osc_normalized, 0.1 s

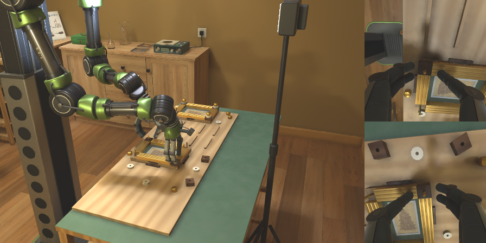R 551 -120 885, 7 -1 -100, -9 -100 1, 43, tips 0 -31 146, 12 28 147, -12 28 147. L 388 26 886, 0 0 -100, 100 -8 0, 43, tips 0 32 145, 12 -28 147, -12 -28 147. Camera 888 -1212 1572, -25 87 -43, 96 27 -1

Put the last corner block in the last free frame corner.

[0.035, -0.039, 0.020, 0.002, 0.017, -0.128, 0.33, 0.000, 0.000, 0.000, 0.000, 0.000, 0.000, 0.000, 0.000, 0.000, 0.141, -0.034, 0.026, -0.001, 0.000, 0.014, 0.32, 0.000, 0.000, 0.000, 0.000, 0.000, 0.000, 0.000, 0.000, 0.000]
